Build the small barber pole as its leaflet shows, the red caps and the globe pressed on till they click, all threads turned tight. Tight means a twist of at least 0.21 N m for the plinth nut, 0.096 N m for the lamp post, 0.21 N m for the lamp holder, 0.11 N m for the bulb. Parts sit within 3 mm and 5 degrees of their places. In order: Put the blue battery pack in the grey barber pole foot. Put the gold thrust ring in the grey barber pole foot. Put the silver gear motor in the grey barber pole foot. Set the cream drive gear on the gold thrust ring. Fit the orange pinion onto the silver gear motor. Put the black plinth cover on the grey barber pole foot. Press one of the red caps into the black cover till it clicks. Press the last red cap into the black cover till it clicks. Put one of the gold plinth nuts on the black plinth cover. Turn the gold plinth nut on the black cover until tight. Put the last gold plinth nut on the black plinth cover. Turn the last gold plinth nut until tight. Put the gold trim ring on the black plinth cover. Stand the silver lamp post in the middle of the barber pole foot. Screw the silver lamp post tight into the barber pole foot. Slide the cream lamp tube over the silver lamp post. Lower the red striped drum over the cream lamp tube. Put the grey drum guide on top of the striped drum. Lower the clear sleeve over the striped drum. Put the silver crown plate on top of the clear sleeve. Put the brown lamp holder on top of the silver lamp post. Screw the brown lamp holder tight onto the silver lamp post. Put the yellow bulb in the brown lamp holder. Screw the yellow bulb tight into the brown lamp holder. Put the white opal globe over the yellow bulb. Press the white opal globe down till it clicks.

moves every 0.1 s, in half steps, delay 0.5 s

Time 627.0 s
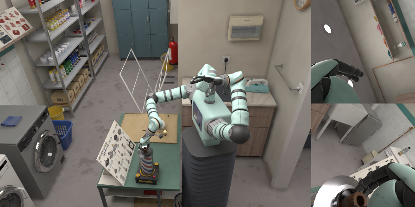C535 R462799544500600500408500460020t512521604i520553605m506555605e476755628 L541659502430521432569544443081t513510603i518411604m503410605e580691454

R500496502498514500500t507531487i497487495m499483492
R500496502500512500500t509534485i497486494m499482491
R501494504500512500500
R501494504500510500500
R501496504500510500500t511534484
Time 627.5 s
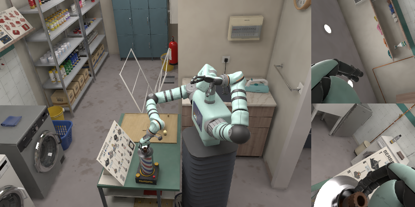C535 R462799544500600500403500477019t509521604i520552605m505555605e476753624 L542659502430521432569544443081t513510603i518411604m503410605e580691454

R501496504500512500500
R501494504500512500500
R501494504500512500500
R501496504500512500500t513534485m499481491
R501494504500514500500
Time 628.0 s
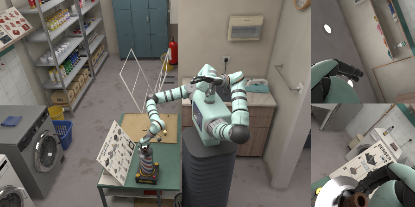C535 R462799544500600500401500488019t507522604i520551604m505555605e476752622 L542659502430521432569544443081t513510603i518411604m503410605e580691454

R501494504500514500500t515534484
R501496504500512500500
R503496504500512500500
hold
Rt516534483i497486494
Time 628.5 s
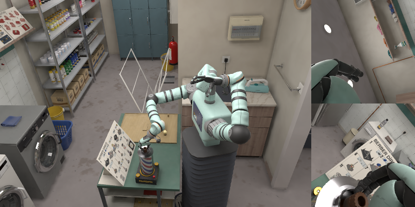C535 R462799544500600500400500498018t506522604i520551604m505555605e476751619 L542658502430521432569544443081t513510603i518411604m503410605e580691454

hold
hold
R501494504t509519495i498492498m500490496
Rt499500500i500499500m500499500
Rt499499500i500501500m500501500
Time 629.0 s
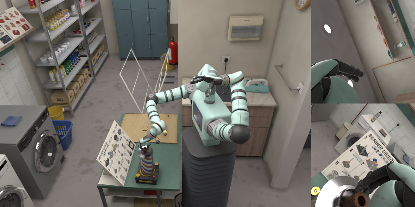C535 R462799544500600500400500507018t507522604i520551604m505555606e476749617 L541658502430521432569544443081t513510603i518411604m503410605e580691454

Rt499499500m500502500
Rt500499500i500502500m500502500
Rt501498500i500503500m500502500
Rt503496500i500507500m500504500
Rt505498500i499507500m500503499
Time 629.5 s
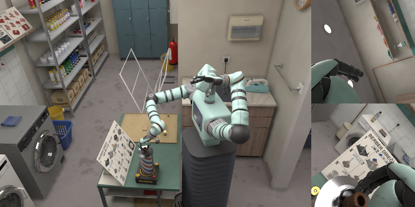C535 R461799544500600500400500507020t508521604i521552605m506556606e476749617 L541659502430521432569544443081t513510603i518411604m503410605e580691454

Ri499504500
Rt503501500
Rt502501500
R503496504500498500500
R503496504500482500500m500499500
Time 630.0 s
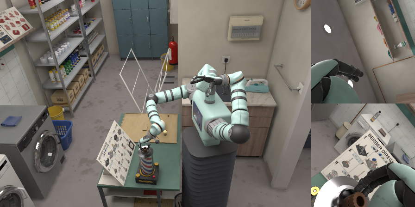C535 R461799544500600500400500508027t507518604i521556605m505559606e476749617 L542658502430521432569544443081t513510603i518411604m503410605e580691454

R503496504500458500500
R501498504500444500500
R501498504500438500500
R501496504498452500500
R501496504498478500500
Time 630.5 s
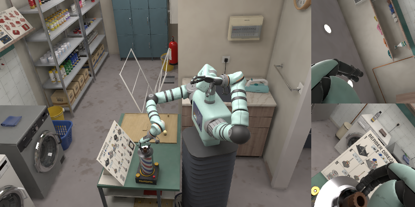C535 R462799544500600500400500505030t512518604i520560605m505561605e476749617 L541659502430521432569544443081t513510603i518411604m503410605e580691454

hold
Rt500501500
hold
hold
R503498504t500502500i500499500m500498500
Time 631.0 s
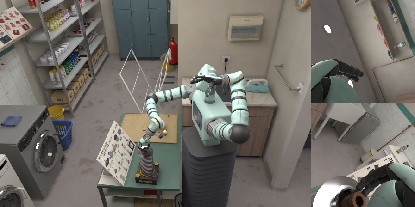C535 R461799545500600500408500461030t512518604i520560605m505560605e476755628 L541658502430521432569544443081t513510603i518411604m503410605e580691454

R503498504500498500500t500504500i500496500m500496500
Rt500504500m500496500
Rt500499500i500496500m500496500
Ri500496500m500495500
Rm500501500
Ri500496500m500501500
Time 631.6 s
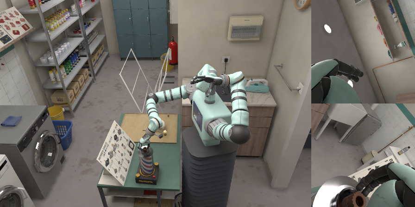C535 R462799544500600500408500460029t512518604i520560605m505560605e476755629 L542659502430521432569544443081t513510603i518411604m503410605e580691454

R503498504t501508499i500498500m500496499
Rt502521494i499493497m499490496
Rt502523494i498491497m499489496
Rt502522493i498490496m499489495
Rt502523492i498489496m500488495
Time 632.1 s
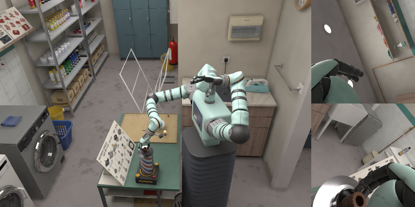C535 R462799544500600500409500459025t512518604i520555605m505555605e476755629 L541659502430521432569544443081t513510603i518411604m503410605e580691454

hold
hold
Rt501522493
hold
R501496504500502500500t501524491m499487494
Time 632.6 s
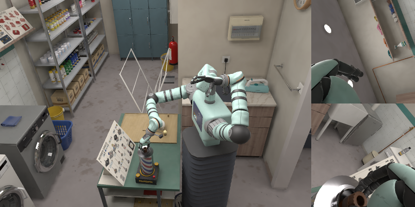C535 R462799544500600500409500459020t513522604i520553605m505555605e476755629 L542659502430521432569544443081t513510603i518411604m503410605e580691454

R501496504500508500500t501527489i498487495m499486493
R501496504498512500500t500522492i499490497m500488495
R501496504498516500500t501525491i498488496m500486494
R501496506500518500500t503528488i498487495m500485493
R501496506500520500500t503527489i498488495
R501496504500520500500t503524491i499490496m500487494
R501496504500516500500t504527490i498488496m499485493
R501496506500512500500t506530487i498487495m499483492
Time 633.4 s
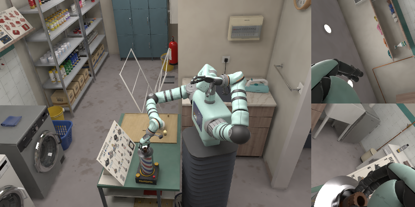C535 R462799544500600500407500464019t512522604i520553604m504555605e476755628 L542659502430521432569544443081t513510603i518411604m503410605e580691454

R501496506500510500500t507532486
R501496506500508500500m499482491
R501496506500508500500
R501496506500508500500
R501496504500508500500
